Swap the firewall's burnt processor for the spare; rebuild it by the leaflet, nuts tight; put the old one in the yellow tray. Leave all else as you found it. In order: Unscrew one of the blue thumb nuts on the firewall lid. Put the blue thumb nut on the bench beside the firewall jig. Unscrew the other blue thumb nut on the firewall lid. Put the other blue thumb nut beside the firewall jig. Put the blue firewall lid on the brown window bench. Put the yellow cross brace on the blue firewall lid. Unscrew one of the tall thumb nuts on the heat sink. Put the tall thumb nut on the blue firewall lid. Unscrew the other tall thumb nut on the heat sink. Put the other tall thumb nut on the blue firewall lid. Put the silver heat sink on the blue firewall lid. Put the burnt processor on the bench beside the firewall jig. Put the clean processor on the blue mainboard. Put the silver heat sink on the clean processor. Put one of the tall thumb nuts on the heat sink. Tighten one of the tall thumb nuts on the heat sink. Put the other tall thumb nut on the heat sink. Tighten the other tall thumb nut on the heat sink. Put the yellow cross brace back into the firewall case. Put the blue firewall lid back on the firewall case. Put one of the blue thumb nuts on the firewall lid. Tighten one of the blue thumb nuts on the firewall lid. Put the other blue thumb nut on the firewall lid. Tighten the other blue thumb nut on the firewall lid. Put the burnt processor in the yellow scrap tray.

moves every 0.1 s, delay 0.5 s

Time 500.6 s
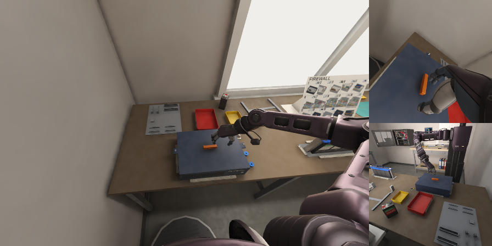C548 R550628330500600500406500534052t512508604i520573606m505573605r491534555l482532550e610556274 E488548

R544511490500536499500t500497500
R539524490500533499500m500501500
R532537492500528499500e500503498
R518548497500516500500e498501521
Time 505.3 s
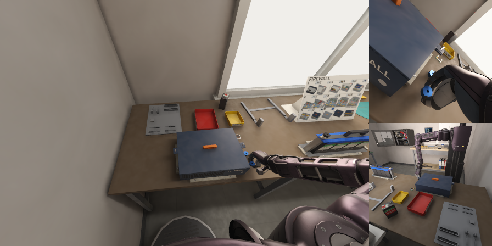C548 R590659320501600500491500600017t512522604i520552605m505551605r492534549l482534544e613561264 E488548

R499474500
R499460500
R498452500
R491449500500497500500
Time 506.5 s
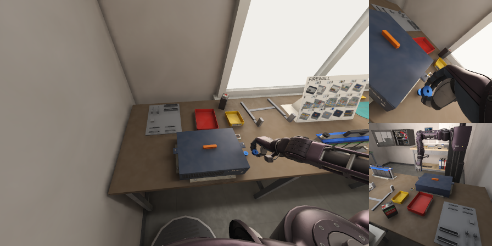C548 R577631322501600500477500597017t512522604i520552605m505551605r492536547l481535542e616554251 E488548

R444500505500483500500
R444500506500483500500
R444500506500483501500
R444499505500483501500t503515496r500501500
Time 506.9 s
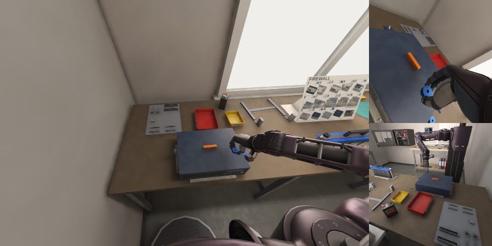C548 R554631324500600500454500589017t512522604i520552605m505551605r492536547l481535542e613558266 E488548

R444499505501483500500e469505540
R444499505501483500500
R445499505500483500500
R446500504500484500500
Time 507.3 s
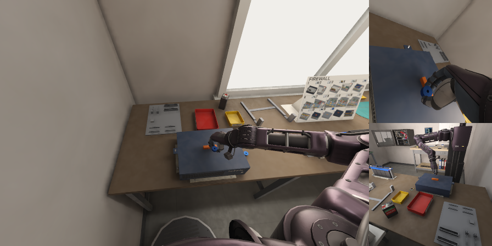C548 R531631326500600500433501574017t512522604i520552605m505551605r492536547l481535542e604564283 E488548

R448501504500485501500
R460505503500488501500
R473508502500491500500
R486506500
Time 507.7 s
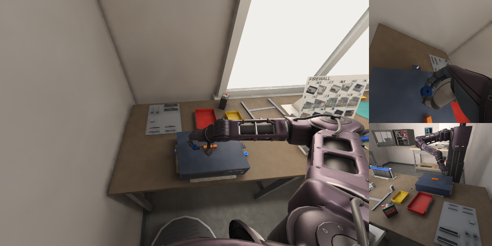C548 R508631329501600500417501556017t513522604i520552605m505551605r492536547l481535542e589567300 E488548

hold
hold
hold
hold
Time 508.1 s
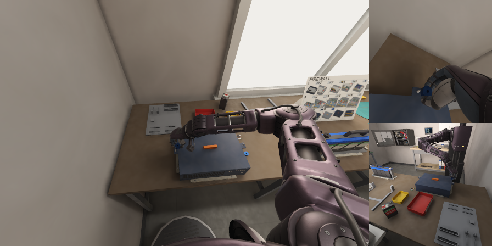C548 R491633330500600499408500539017t513522604i520552606m505551605r492536547l481535542e575568309 E488548

hold
R500500498
hold
hold
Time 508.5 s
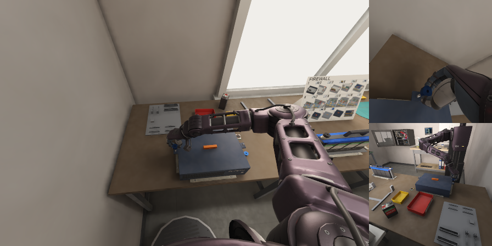C548 R490633331500600500408500539017t513522604i520552605m505551605r492536547l481535542e573569309 E488548

hold
R499500499t501515496i498490497m500495498
R499501500
R499503500
R499504499
R499505499
R499505499
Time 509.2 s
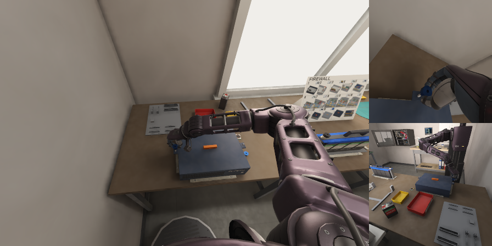C548 R490634330500600500408500539017t513522604i520552606m505551605r492536547l481535542e574569309 E488548

R499505499
R499505499
R499506499
R499506499
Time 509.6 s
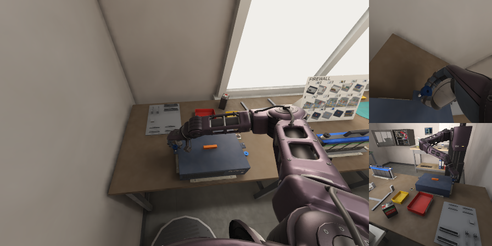C548 R490635330500600500408500539017t513522604i520552606m505551605r492536547l481535542e573570309 E488548

R499505499
R500505499
R500504499
R499502499
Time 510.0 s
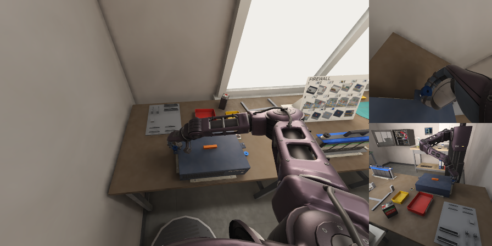C548 R490638330500600500408500539017t513522604i520552606m505551605r492536547l481535542e573571309 E488548

hold
hold
R499501498500522499500
R500501498500544499500
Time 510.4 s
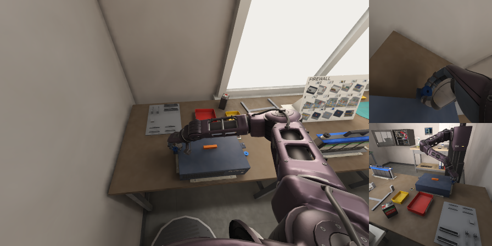C548 R490640331500600500408500539017t513522604i520552606m505551605r492536547l481535542e573573309 E488548

R500500499501556500500
R500500499501555501500
R500500499501545501500e476515503
R498501498501533500500e471481519
R498501497500527499500e463450531
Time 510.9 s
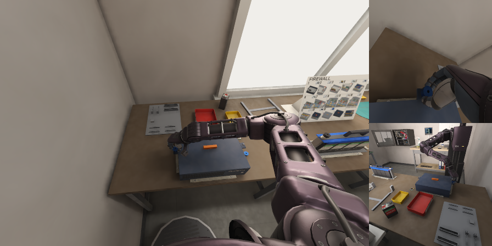C548 R490640330501600499423501564017t511522604i520552606m505552605r492536547l481535542e572579307 E488548

R499500498500526499500e455439530
R500501498499532499500e440436523
R501500498500544499500t506515496m500492497e428440513
R501500499500554499500e427456502
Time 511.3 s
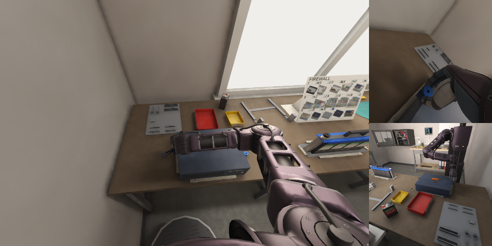C548 R490640331499600500477500597017t510522604i520552606m505552605r492536547l481535542e563584309 E488548

R501500499500558499500
R500500498500557499500
R500500498500557499500
R499500498500545499500e471496492
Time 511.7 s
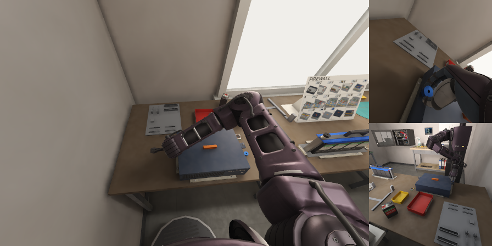C548 R490640330499600499524501597017t510522604i520552606m505552605r492536547l481535542e540558319 E488548

R498500499500523500500m499495498
R499500499
hold
R499500499
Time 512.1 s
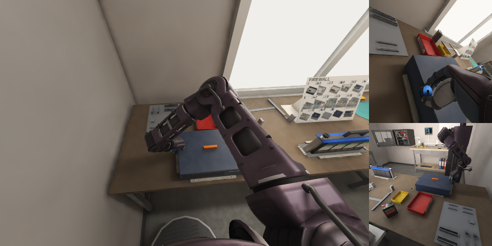C548 R491641330500600500587500548017t512522604i520552606m506551605r492536547l481535542e520552316 E488548

Rt502508498i499495498m500497499
R498500499t499500500i500499500m501500500
R498501499500487500500t500498500i500502500m500502500
R498501499500466500500t500496500i500504500m500504500
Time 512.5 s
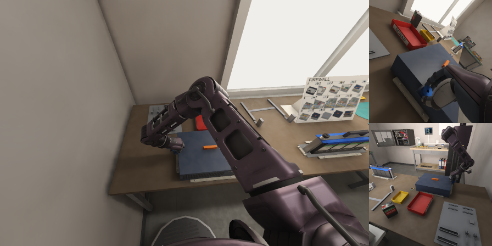C548 R491641330500600500595500530017t512522604i520552606m505551605r492536547l481535542e516552315 E488548

R498500499500450500500t500495500i500507500m500507500r500500501l500500501
R499499499500444500500t500498500i500506499m500507499r500500503l501498503e521489505
R500499498500444500500t501501500i500503499r500499504l501498505e539504509
R500500499500445500500i500500499m500501500r500498506l500499502e554513510
R500500500500445501500i500499500l500498503e555512506
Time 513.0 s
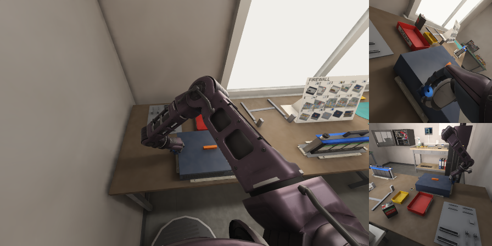C548 R491642330500600500587500550023t512520604i520556606m505554605r492536547l481535542e517550315 E488548

R500500499500445501500r500499503l501499502
R500499499500444501500m500499500l501499502e560510497
R499499499500444500500r500500501l500500501
R501500501501444501500l500500501
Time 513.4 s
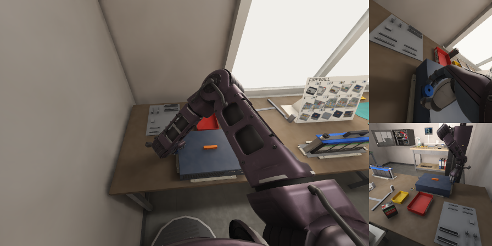C548 R490641330501600499523501597030t513518604i520561605m505561605r492535552l482534546e531550318 E488548

R500500500500443501500
R499499501500456501500e517499496
R499499501500479500500l500501501e521515496
R500499501
